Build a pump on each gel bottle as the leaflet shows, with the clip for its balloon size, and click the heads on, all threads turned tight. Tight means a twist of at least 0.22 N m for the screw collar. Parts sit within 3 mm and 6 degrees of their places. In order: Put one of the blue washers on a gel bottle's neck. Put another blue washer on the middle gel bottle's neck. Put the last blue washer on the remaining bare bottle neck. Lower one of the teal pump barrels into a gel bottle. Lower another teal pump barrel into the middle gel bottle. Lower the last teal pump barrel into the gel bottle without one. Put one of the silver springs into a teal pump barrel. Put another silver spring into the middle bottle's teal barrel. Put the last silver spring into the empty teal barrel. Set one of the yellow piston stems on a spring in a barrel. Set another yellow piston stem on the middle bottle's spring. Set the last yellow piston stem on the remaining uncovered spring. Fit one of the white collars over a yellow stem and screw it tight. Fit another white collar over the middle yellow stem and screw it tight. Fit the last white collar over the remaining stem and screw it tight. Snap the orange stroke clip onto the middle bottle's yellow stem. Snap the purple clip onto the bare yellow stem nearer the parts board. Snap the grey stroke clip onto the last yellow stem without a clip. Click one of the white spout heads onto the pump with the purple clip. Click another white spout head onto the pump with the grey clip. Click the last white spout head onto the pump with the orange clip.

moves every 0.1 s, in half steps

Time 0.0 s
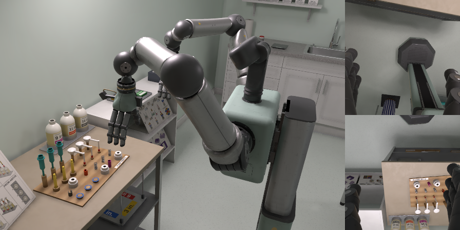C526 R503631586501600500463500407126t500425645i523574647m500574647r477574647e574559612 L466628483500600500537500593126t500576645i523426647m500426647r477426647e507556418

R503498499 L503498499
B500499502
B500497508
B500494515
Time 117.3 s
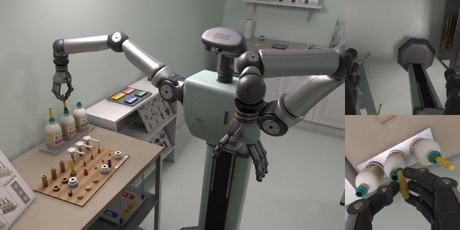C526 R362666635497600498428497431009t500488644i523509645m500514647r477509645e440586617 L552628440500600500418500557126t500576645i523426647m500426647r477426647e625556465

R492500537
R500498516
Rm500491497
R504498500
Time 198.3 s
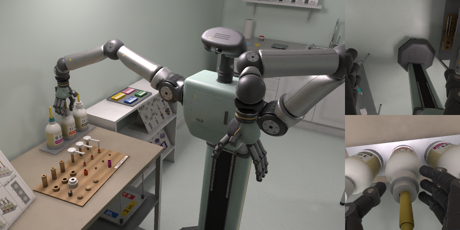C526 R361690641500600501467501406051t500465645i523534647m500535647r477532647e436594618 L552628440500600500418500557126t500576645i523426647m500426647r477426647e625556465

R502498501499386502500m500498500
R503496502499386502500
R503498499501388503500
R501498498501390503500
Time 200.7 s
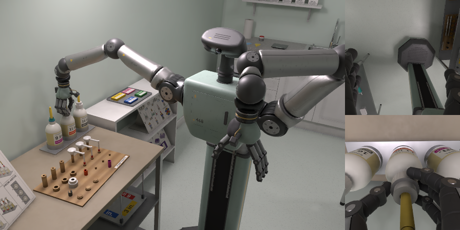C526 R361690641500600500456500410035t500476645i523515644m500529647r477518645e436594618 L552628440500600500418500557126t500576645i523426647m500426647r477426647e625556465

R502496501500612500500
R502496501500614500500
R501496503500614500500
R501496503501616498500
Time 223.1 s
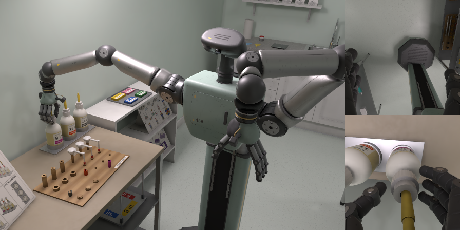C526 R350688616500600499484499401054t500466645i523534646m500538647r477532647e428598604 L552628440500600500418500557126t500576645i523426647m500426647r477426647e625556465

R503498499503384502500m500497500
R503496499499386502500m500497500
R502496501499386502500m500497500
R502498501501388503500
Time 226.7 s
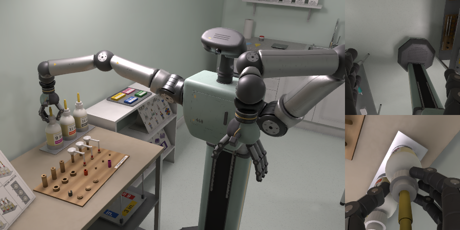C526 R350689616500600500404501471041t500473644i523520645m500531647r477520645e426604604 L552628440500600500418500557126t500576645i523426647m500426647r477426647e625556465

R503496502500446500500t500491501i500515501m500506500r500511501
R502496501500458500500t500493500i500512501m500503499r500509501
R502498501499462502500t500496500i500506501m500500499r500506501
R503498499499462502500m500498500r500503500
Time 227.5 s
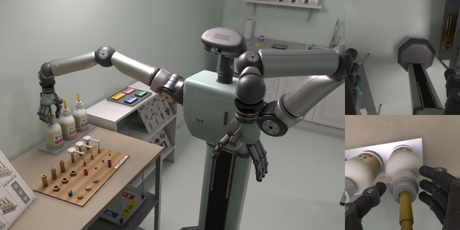C526 R350689616500600500463501407051t500465645i523533646m500534646r477533647e428599604 L552628440500600500418500557126t500576645i523426647m500426647r477426647e625556465

R502496501501386503500m500499500
R502496501499386502500
R503498499500388500500
R503498499502386501500
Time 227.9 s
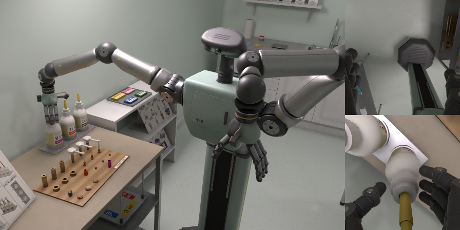C526 R350689616500600500547500412050t500465645i523533646m500533647r477533647e429594603 L552628440500600500418500557126t500576645i523426647m500426647r477426647e625556465

R503498499501386503500
R503496499499386502500
R503498499499384502500t500502500i500498500m500498500r500498500
R502498501501386503500t500505500i500495500m500495500r500495500
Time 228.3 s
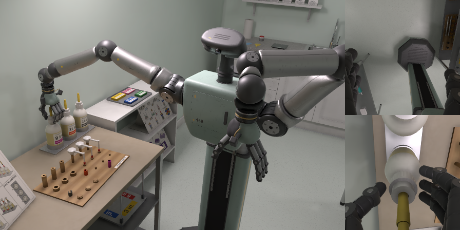C526 R349689616500600500598500480049t500466645i523533646m500533647r477533647e430591600 L552628440500600500418500557126t500576645i523426647m500426647r477426647e625556465

R503498499501392503500t500509500i500492500m500492500r500491500
R503496499500434500500t500511500i500490500m500490500r500489500
R503496499t500512500i500489500m500489500r500488500
Rt500501500i500499500m500499500r500500499
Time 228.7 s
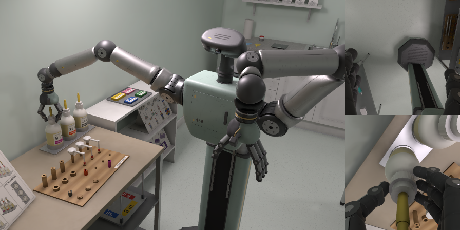C526 R349689616500600500595500531037t500473646i523523647m500528648r477521647e429591598 L552628440500600500418500557126t500576645i523426647m500426647r477426647e625556465

Rt500507497i500500499m500494498r500499499
R504498500499508502500t500515494i500497498m500489496r500497498
R503498502500548500500t500521492i500492498m500487496r500492498
R503496502500592500500i500493498r500493498
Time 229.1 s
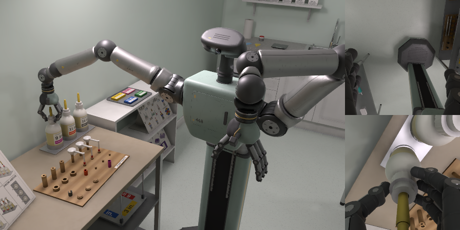C526 R349689616500600500599500516036t500475644i523519645m500528647r477519645e429591598 L552628440500600500418500557126t500576645i523426647m500426647r477426647e625556465

R505496503500614500500t500521493i500494499m500483496r500493498
R506496501498616499500i500496499m500482496
R506496501498616499500r500493498
R506496501500616500500m500482495r500493498
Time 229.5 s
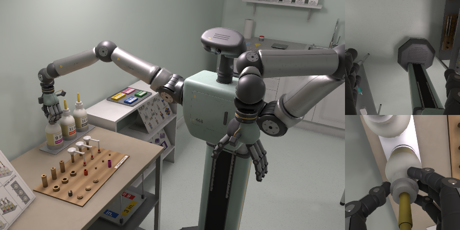C526 R349689616500600499576500435035t500476644i523516645m500529647r477518645e429593602 L552628440500600500418500557126t500576645i523426647m500426647r477426647e625556465

R504496500500616500500
R504496500500614500500
R504496500500616500500
R504496500501614498500
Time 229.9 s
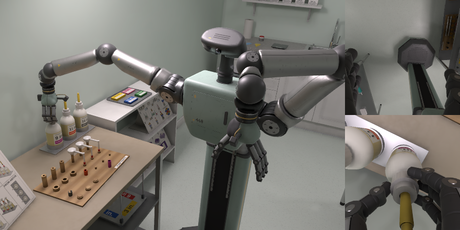C526 R350689616499600500509500400035t500476644i523516645m500529647r477518645e429597605 L552628440500600500418500557126t500576645i523426647m500426647r477426647e625556465

R504496500498616499500e490522497
R503496499500616500500
R502496501500614500500
R502496501500616500500
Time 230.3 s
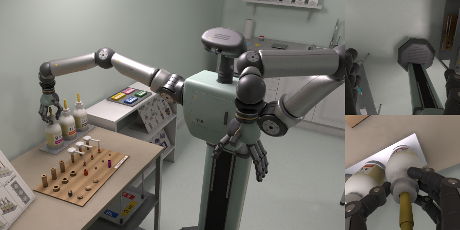C526 R350689616500600500421501438035t500476644i523516645m500529647r477518645e427602605 L552628440500600500418500557126t500576645i523426647m500426647r477426647e625556465

R502496501500614500500
R501496503500606500500t500515495i500498499m500485496r500495498
R501496503500566500500t500505499i500499500m500495500r500498500
Rt500500499i500501500m500501500r500501500
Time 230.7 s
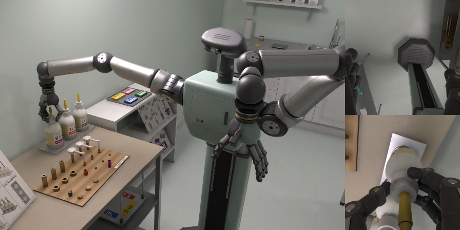C526 R350689615501600500400501506036t500475645i523516645m500529647r477518645e425606603 L552628439500600500418500557126t500576645i523426647m500426647r477426647e625556465

Rt500500499
R502496504500486500500t500500499i500502500m500501500r500502500
R502496504502446501500m500501500
R502496504501404503500t500498500i500504500m500503500r500504500
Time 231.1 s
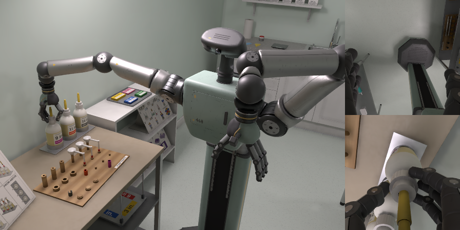C526 R350689616501600501401501490040t500473645i523519645m500530647r477519645e426606603 L552628440500600500418500557126t500576645i523426647m500426647r477426647e625556465

R503496502499386502500t500494500i500510500m500506499r500509500
R503498502502386501500t500491501i500515501m500506500r500512501
R502498501502384501500t500494500i500512501
R503496499499386502500t500497500i500506501m500501500r500506501
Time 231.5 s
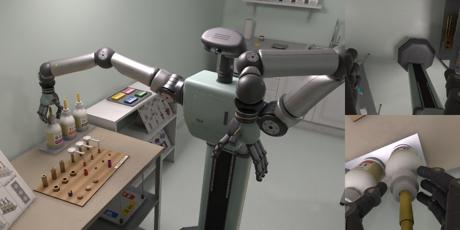C526 R350689616500600501435501424051t500467645i523530646m500536647r477529646e427601604 L552628440500600500418500557126t500576645i523426647m500426647r477426647e625556465

R503496499499386502500m500498500
R502496501502384501500
R502498501502386501500m500497499
R503498499499388502500
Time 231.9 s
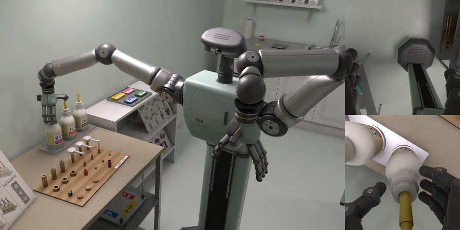C526 R349689616500600501527501404051t500465645i523533646m500534647r477532647e429596603 L552628440500600500418500557126t500576645i523426647m500426647r477426647e625556465

R503498499499384502500m500499500
R502496501501386503500
R502496501502388501500
R503498499500386500500t500502500i500499500m500498500r500498500
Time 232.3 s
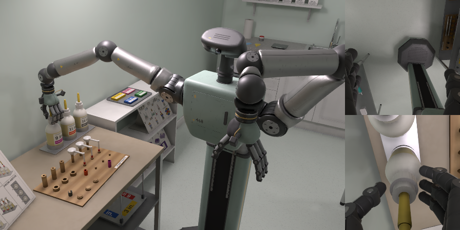C526 R349689616500600500591500459050t500465645i523533646m500533647r477532647e429592601 L552628440500600500418500557126t500576645i523426647m500426647r477426647e625556465

R503498499499386502500t500505500i500495500m500495500r500495500
R503496499499394502500t500508500i500492500m500492500r500491500
R503496499499434502500t500511500i500489500m500489500r500489500
R503498499500478500500t500512500i500489500m500488500r500489500
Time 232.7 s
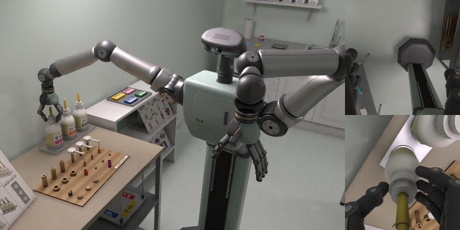C526 R349689616500600500595500530038t500472645i523526646m500527647r477525647e429591598 L552628440500600500418500557126t500576645i523426647m500426647r477426647e625556465

Rt500503500i500489500m500500499r500495500
Rt500499499i500495500m500500499r500495500
R503498502499510502500t500502499i500499500m500496499r500499500
R503498502499550502500t500511497i500499499m500491498r500496499
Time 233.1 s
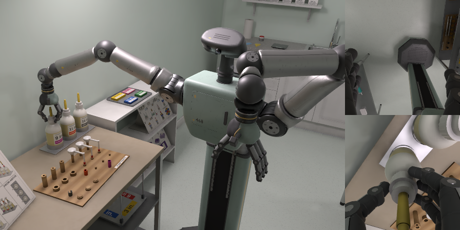C526 R349689616500600499596500529038t500472645i523518646m500528647r477518647e429591598 L552628440500600500418500557126t500576645i523426647m500426647r477426647e625556465

R503498502500592500500t500519494i500495497m500487497r500493497
R503498502500614500500i500494498r500492497
R503498502500616500500t500519494m500486497
R504496500500616500500t500520493i500496499m500484496r500491497
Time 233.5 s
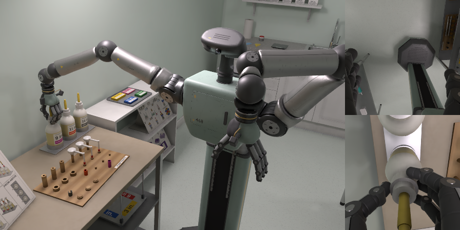C526 R349689616499600500588501452035t500475645i523515645m500528647r477517646e429592601 L552628440500600500418500557126t500576645i523426647m500426647r477426647e625556465

R504496500498614499500t500522492i500495499m500483496r500490497
R504498500498616499500i500495498
R504496500501616498500e493518500
R504496500501616498500t500521492m500482495
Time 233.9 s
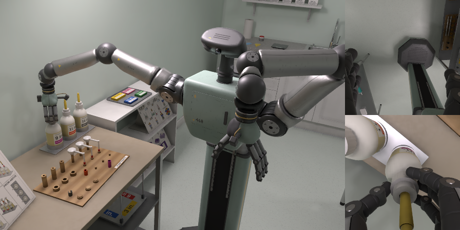C526 R350690616500600500519500402034t500476645i523514645m500528647r477517646e429596604 L552628440500600500418500557126t500576645i523426647m500426647r477426647e625556465

R503498499500614500500
R503496499500616500500
R502496501500616500500
R502496501500616500500
